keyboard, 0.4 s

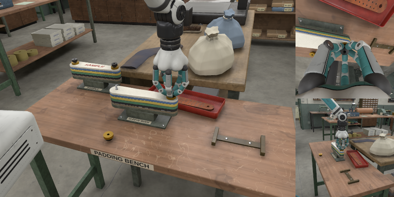R 51 399 684, 0 100 0, 40 0 -92, 18, tips 0 -17 146, 15 -5 145, 10 14 145, -10 15 145, -16 -6 146. Base. Camera 1333, -3 53 85, 100 6 0

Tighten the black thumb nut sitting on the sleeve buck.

> e42 x15
